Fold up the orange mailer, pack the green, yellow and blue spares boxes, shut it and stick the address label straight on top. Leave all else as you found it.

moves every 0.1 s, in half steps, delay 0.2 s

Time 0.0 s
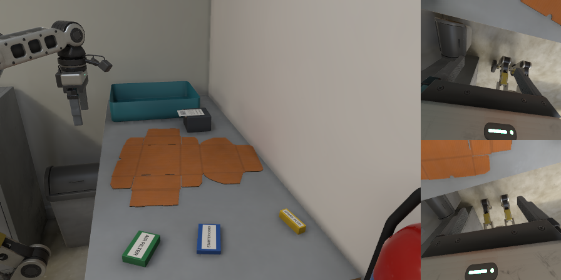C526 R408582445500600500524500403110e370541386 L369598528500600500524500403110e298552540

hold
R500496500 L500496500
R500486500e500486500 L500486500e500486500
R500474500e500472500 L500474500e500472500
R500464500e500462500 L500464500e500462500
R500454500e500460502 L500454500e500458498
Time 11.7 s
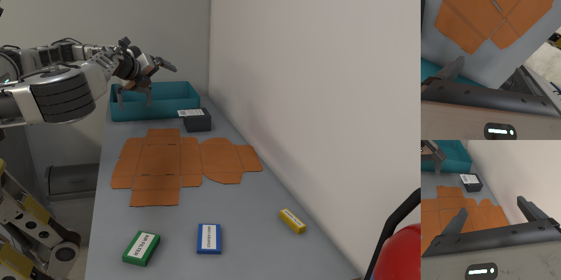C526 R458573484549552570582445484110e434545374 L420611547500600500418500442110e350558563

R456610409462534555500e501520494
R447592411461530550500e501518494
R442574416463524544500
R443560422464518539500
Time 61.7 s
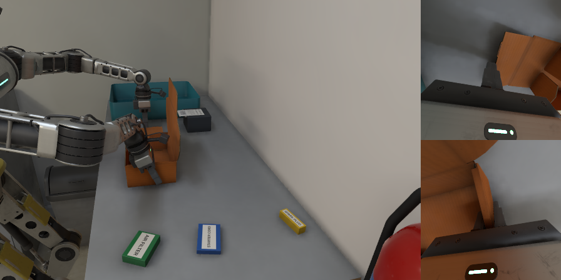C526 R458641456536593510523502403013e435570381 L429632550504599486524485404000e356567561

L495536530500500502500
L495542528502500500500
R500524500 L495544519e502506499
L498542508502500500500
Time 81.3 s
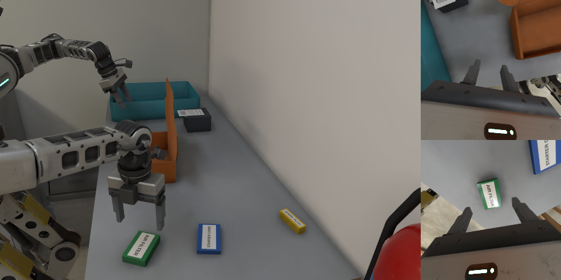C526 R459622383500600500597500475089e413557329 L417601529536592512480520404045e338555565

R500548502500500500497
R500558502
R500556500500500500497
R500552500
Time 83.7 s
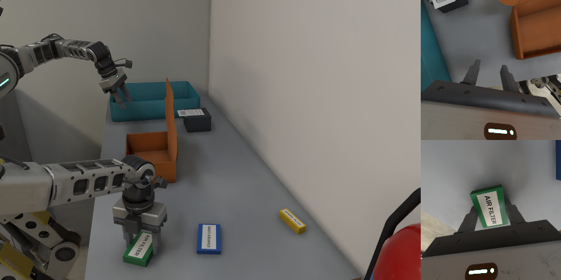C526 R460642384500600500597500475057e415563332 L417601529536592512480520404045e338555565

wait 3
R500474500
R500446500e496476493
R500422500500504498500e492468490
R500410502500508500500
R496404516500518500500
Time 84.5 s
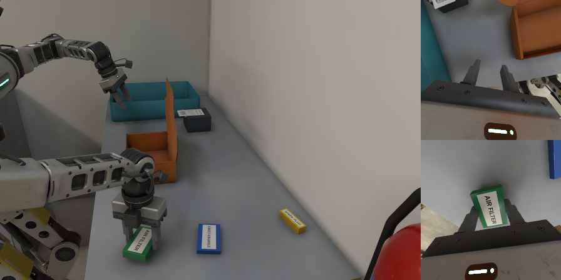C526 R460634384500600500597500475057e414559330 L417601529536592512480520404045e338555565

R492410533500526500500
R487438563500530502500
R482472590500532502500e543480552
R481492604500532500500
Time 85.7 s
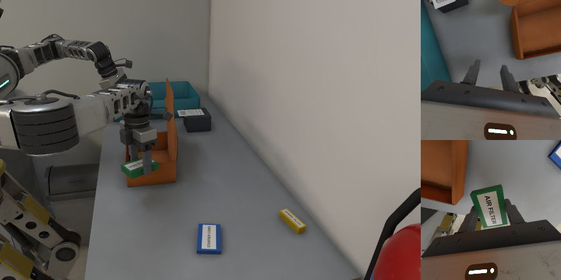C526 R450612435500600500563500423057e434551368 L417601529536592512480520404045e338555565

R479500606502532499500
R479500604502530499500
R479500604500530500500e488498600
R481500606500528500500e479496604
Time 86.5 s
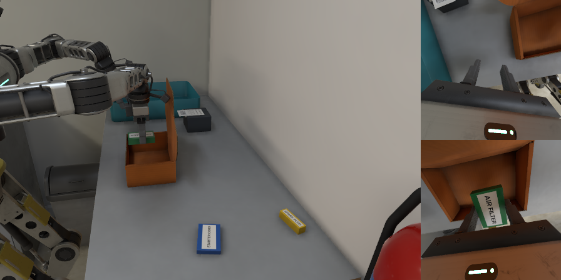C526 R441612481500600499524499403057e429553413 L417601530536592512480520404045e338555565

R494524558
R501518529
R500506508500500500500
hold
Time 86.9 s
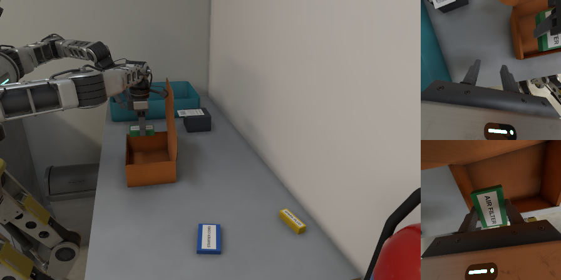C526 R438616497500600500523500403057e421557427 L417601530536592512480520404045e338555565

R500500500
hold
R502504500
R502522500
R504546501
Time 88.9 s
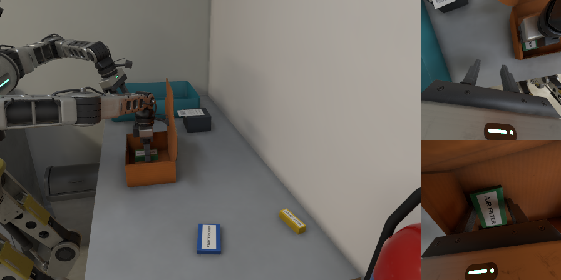C526 R440641498500600500524500403067e416571432 L417601529536592512480520404045e338555565

R492416498
R491406496e520442478
R494404482e526438469 Le500500500
R499412463500500500500e533442450
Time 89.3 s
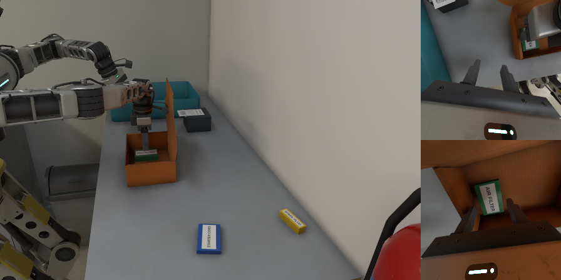C526 R439624497500600500524500403067e420561428 L417601529536592512480520404045e338555565

R510444434500494500500
R520474410500486500503
R526492399502476499500
R527500397502470499504
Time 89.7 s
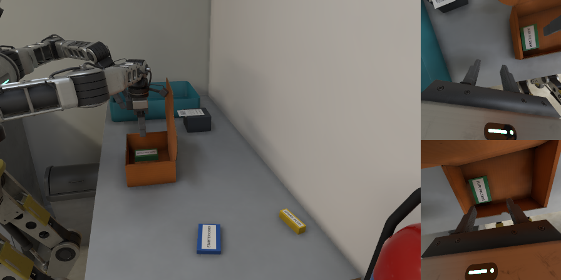C526 R440611484501600500529500404070e429552413 L417601530536592512480520404045e338556565

R525504397502468499500e526496393
R525502397502466499505e515492393
R525500397500466498500
R524502399500468498506
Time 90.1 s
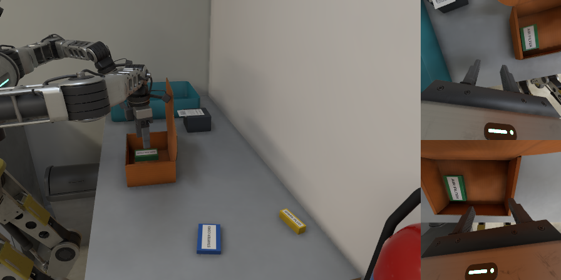C526 R446611461503600504551502414079e435550388 L417601530536592512480520404045e338555565

R524500399502468499500
R524500399502468499504
R526500399502468499500
R528502400500468498500e472498413
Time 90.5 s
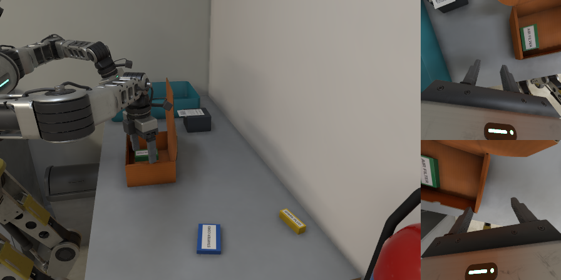C526 R451611439503600506571502429089e434552365 L417601529536592512480520404045e338555565

R541502407500468498500
R555500415502466499500
R571500427502466499500
R581500437502468499500
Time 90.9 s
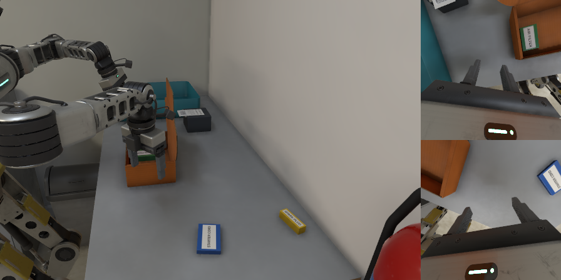C526 R460611418503600509586502449089e427553348 L417601529536592512480520404045e338555565

R586500442503468497500
R588500443503466497500
R588500443501466496500
R587502445501466496500
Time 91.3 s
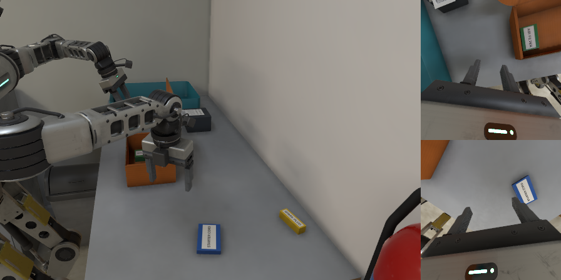C526 R479611405501599512596502472089e427555347 L417601529536592512480520404045e338555565

R584512448503468497500
R575528454503472497500
R548546470501482496500e517516539
R523556489
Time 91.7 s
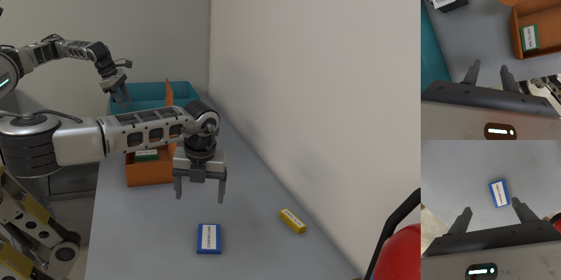C526 R497614393500599515600501495089e431558356 L417601529536592512480520404045e338555565

R509538498
R502514500
hold
hold
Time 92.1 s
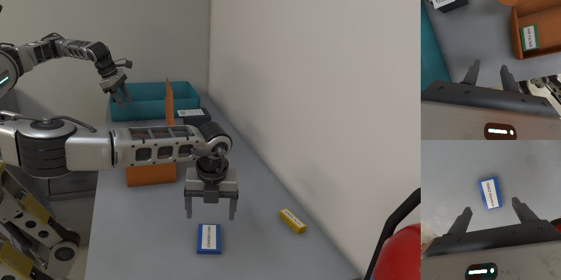C526 R500622391500599514600500498089e432561359 L417601529536592512480520404045e338554565

R501520504492498500497 Le500512500
R501540506484498500496
R500554508481498502500
R500556508484498500497
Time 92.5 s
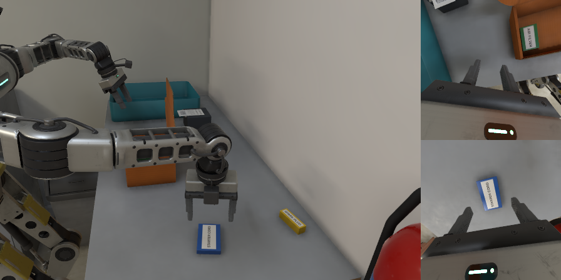C526 R500626392500600508600500499085e433564361 L417602530536592512480520404045e338556565

R499558506490498500500
R500550502496500499497
R500538500
R500528500500500500497
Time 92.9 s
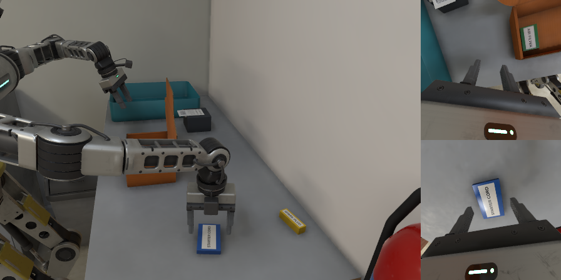C526 R500638393500600500600500500079e433569367 L417601530536592512480520404045e338556565

R500514500
R500504500500500500497
hold
R500500500500500500497
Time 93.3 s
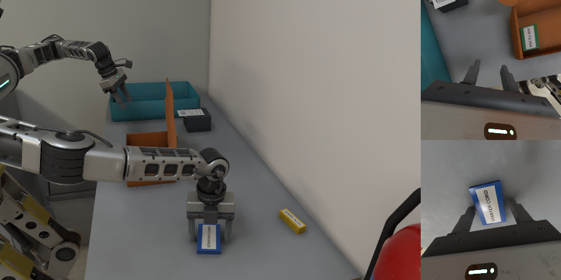C526 R500642393500600500600500500073e433571369 L417601529536592512480520404045e338556565

hold
R500500500500500500497
hold
R500500500500500500497
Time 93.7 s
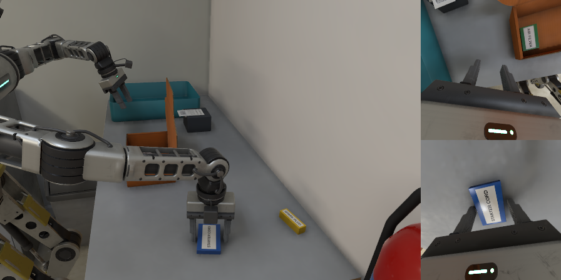C526 R500642393500600500600500500067e433571369 L417601529536592512480520404045e338556565

hold
R500500500500500500497
hold
R500500500500500500497
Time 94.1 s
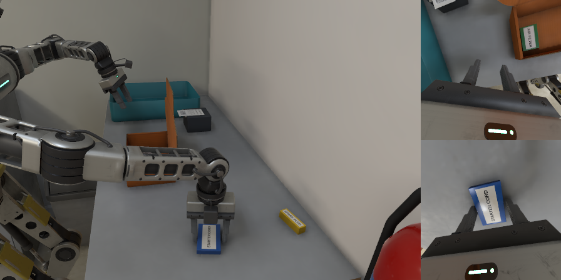C526 R500642393500600500600500500061e433571369 L417601529536592512480520404045e338556565

hold
R500500500500500500497
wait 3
R500476500
R500448500
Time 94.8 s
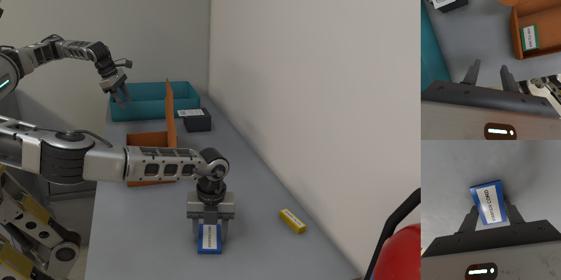C526 R500642393500600500600500500056e433571369 L417601529536592512480520404045e338556565

R500426500500506500500e500458482
R498414500500514500500e502452482
R495410503500524500500e496454481
R486416509500532500500e497460479
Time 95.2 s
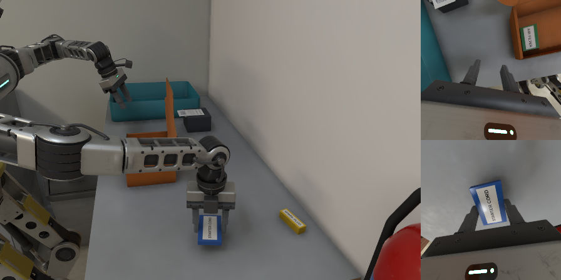C526 R500630393500600500600500497056e433563365 L417601529536592512480520404045e338556565

R463436524500536500500e491466469
R440462537500538502500
R428482542500538502500
R423496545502538500500
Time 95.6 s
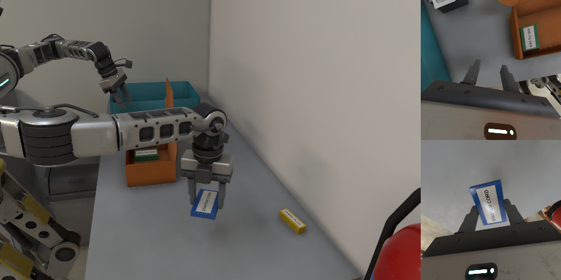C526 R494614397501600500596499473056e432556358 L417602529536592512480520404045e338555565

R421500547502536500500
R420500549500536500500
R422500549500538502500
R424502550501538502500e499494498
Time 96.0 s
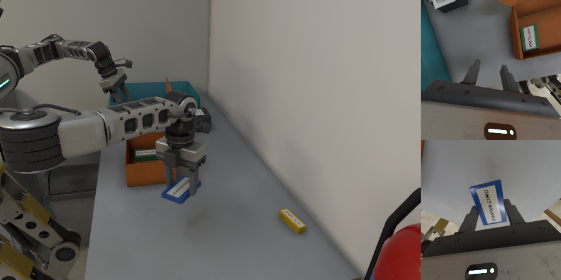C526 R477612407501600500585499447056e429555352 L417601529536592512480520404045e338555565

R428502553502538500500e502490507
R432500560500538500500
R446500571500538502500
R460500581501536502500
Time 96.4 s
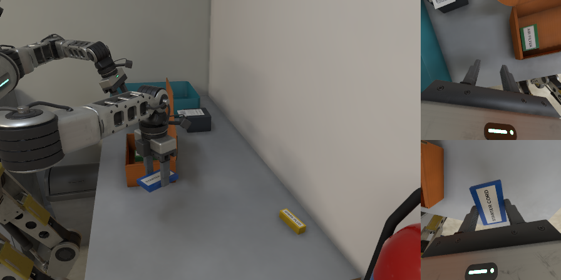C526 R461612418501600500566499425056e430554354 L417601529536592512480520404045e338555565

R469500585502536500500
R477500587500538500500e518496572
R479500588500538500500e514496577
R479500589500534500500e509496580
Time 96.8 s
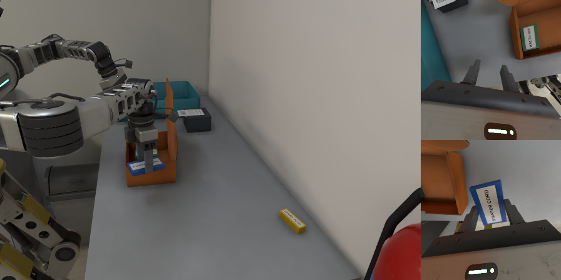C526 R452612436501600500543500410056e434554368 L417601529536592512480520404045e338555565

R478500593502522500500e505500583
R480502594e500504586
R483516578e496506577
R490524557e495514556
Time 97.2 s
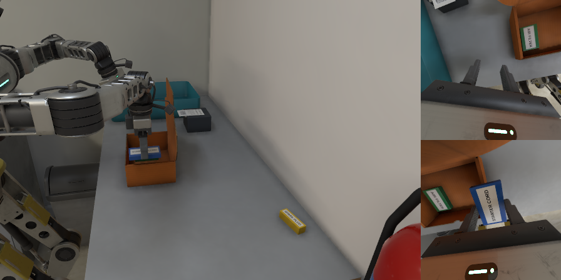C526 R447613456500600500524500403056e436554387 L417601529536592512480520404045e338556565

R497518528e497510530
Re500506508
hold
hold
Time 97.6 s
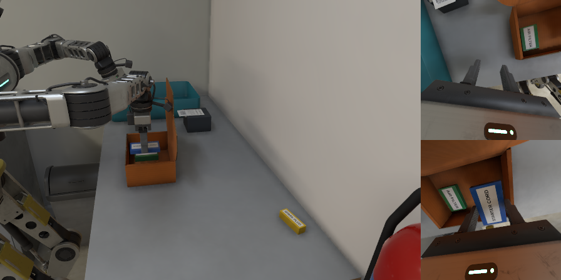C526 R446616466500600500524500403056e435556395 L417601530536592512480520404045e338555565

R500500500
hold
R502512500
R504534501
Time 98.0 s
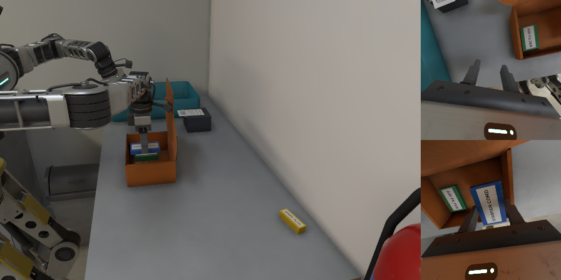C526 R446616466500600500524500403056e435556395 L417601529536592512480520404045e338555565

R503556503
R505570503
R506574501
R506568501
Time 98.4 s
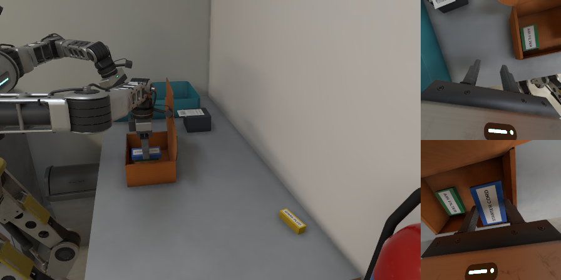C526 R446625467500600500524500403056e434562396 L417601529536592512480520404045e338555565

R506556501
R503540503e496512507
R502524500500500500510e498506508
R502508500
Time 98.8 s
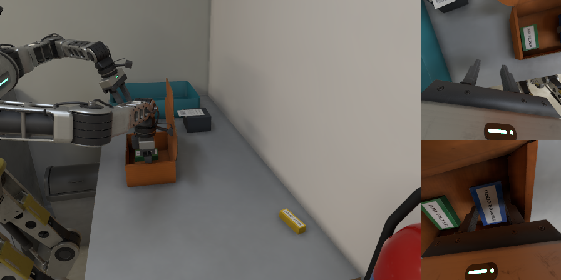C526 R447639467500600500524500403056e433568398 L417601529536592512480520404045e338555565

R500502500
hold
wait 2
R500490500 L501498496501508502500
R500478500 L503494495502520507500
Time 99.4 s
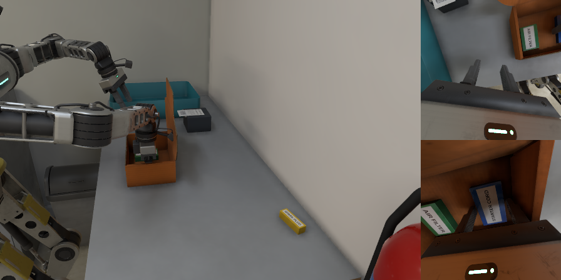C526 R448641467500600500524500403066e433569398 L417601529536592512480520404045e338555565

R500470500 L506492493502528511500
R500466500 L508492492503530511500
R500466500 L508492492503532511500
R500464500 L508492492503534513500
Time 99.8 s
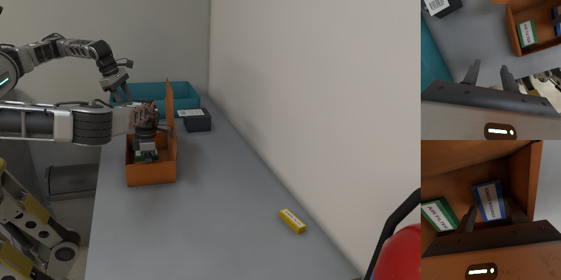C526 R448636467500600500524500403066e434566398 L418600528533594508464520409045e341554564

R500462500 L508490492503534513500
R500464498 L508490492503534513500
R499464498 L506492491503534513500
R497464497 L506492491503534513500
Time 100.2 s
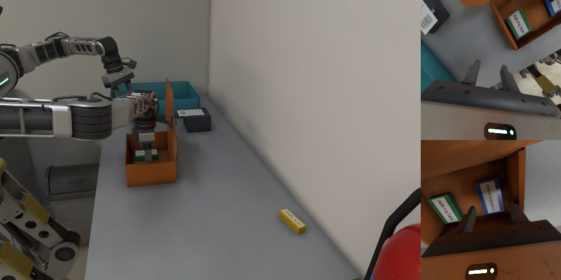C526 R448628467500600500524500403066e434562397 L419598526525597503441518421045e346553564

R496466493 L508492492501534513500
R494466490e503476488 L509492490501534513500
R493466488e503474488 L506492491503534513500e517494498
R491468487 L506490491503534511500e531490489
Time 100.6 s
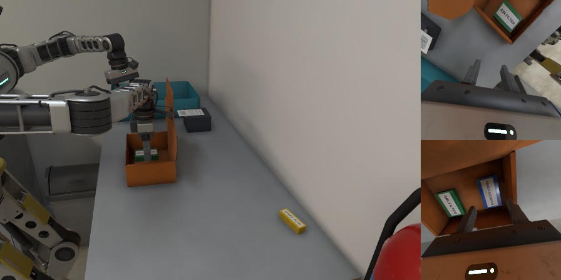C526 R447620466500600500524500403066e435558395 L421596524515599499421511440045e353551562

R489470485 L508490492503534513500e534488488
R489470485 L508492492503532513500
R489476485 L506494493503528511500
R491480487 L506494493502522507500
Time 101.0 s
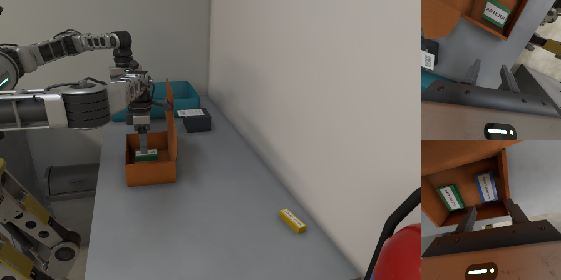C526 R445613463500600500524500403066e435554391 L423594522505600498407504463045e359549560

L503496497501512504500
hold
R500500500
hold
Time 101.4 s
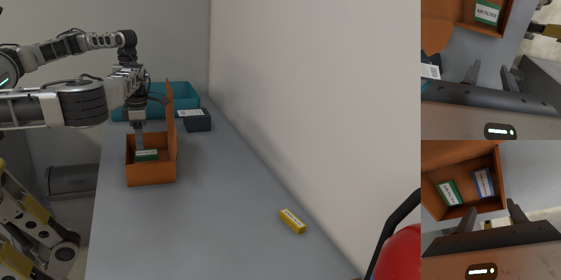C526 R443610461500600500524500403066e435552389 L423593521500600499403499476045e362549558

R500500502
B500500506
B500500518
B500500532
L497500503 B500500544
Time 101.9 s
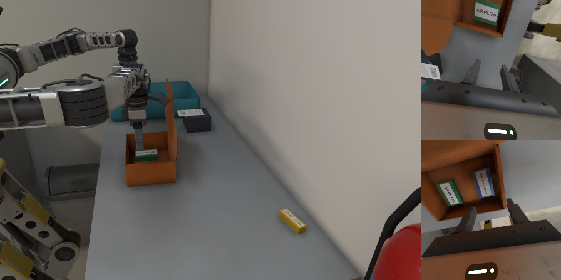C526 R443610462500600500525500403066e436552392 L422593522500600500403500475045e359549559

R500500502 B500500554
B500500562
B500500569
B500500573
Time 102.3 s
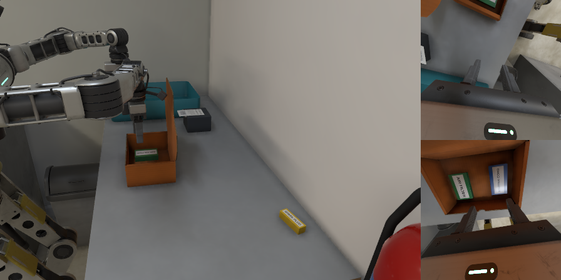C526 R438610478500600500539500408066e442552408 L408593534500600499408500461045e339549561

B500500575
B500500573
B500500570
R500500500 L500500500 B500500564
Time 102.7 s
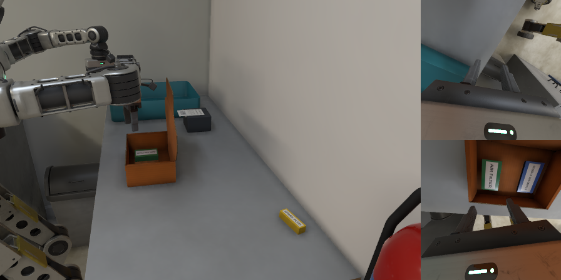C526 R425610500500600500558500419066e445552433 L384593548500600499419500441045e310549559

B500500556
B500500546
B500500535
L502500499 B500500523
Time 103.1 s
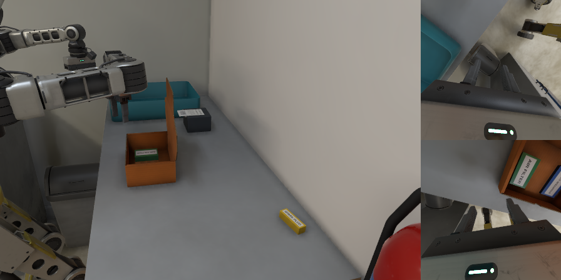C526 R411610515500600500572500431066e443552452 L361593555500600499431500427045e288549552

R500500498 B500500510
R502500499
L502500500
hold
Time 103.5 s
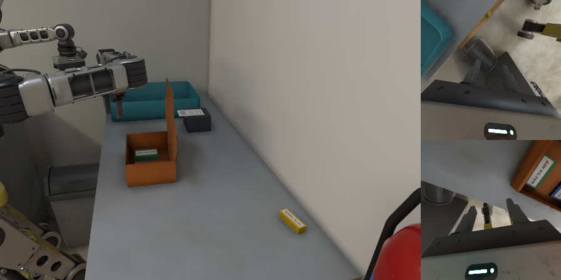C526 R406610519500600500576500435066e442552457 L354593556500600499436500423045e283549550

L500500500
hold
hold
R513500472
R528500443
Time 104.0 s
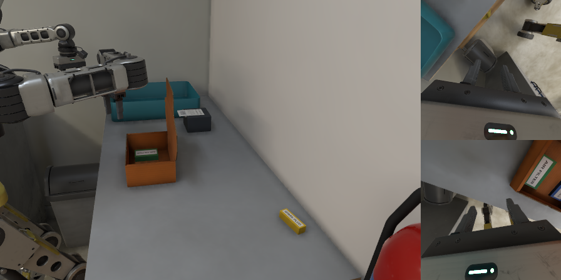C526 R406610519500600500576500435066e442552457 L355593556500600499436500423045e284549551

R540500421
R544500412
R547500406
R548500403e540494401
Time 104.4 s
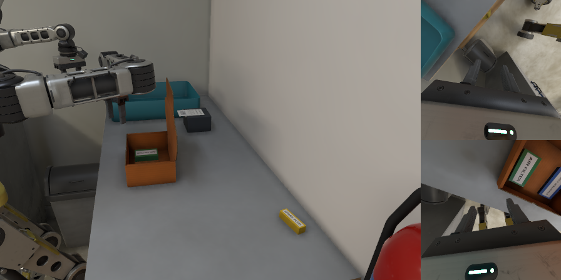C526 R414610503500600501576500435066e452553442 L355593556500600499436500423045e284549551

R549500401
R551500401
R550500403
R548500403498500500504
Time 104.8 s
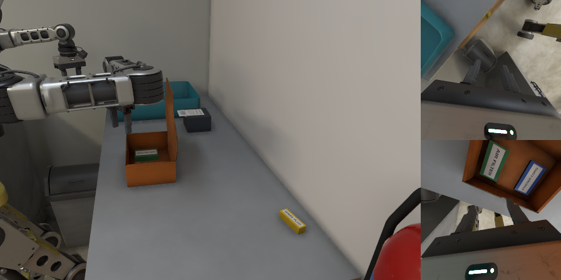C526 R425610482500600501576501435066e460553418 L355593556500600499436500423045e284549551

R548500403501502496500
R548500403503504495508
R548500403506508491500
R550500403509510488509
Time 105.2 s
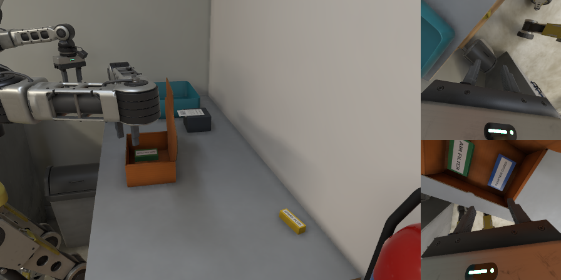C526 R435610460502600502575500434078e459555391 L355593556500600499436500423045e284549551

R550500403506510493500
R548500404502512499508
R548500404506512499500
R552500405509510496507e403518399
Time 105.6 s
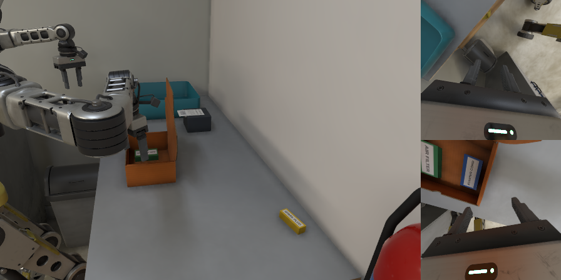C526 R446610439508599507570500429095e446557363 L355593556500600499436500423045e284549551

R559500417512510484500e405520417
R569500436512512474507e418518439
R582498458511510472500e448510467
R596496476510510476500e479508487
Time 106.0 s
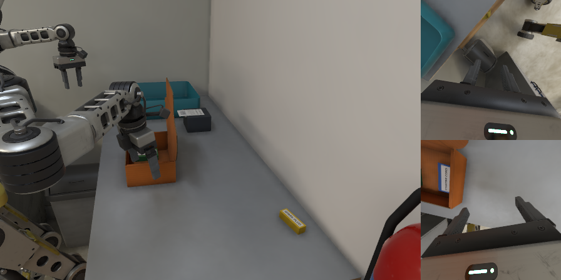C526 R459610421519597515564500423109e426561345 L355593556500600499436500423045e284549551

R607496484511512480500e500506500
R610496487511512482500
R611496490510510484500
R613496490512510484500
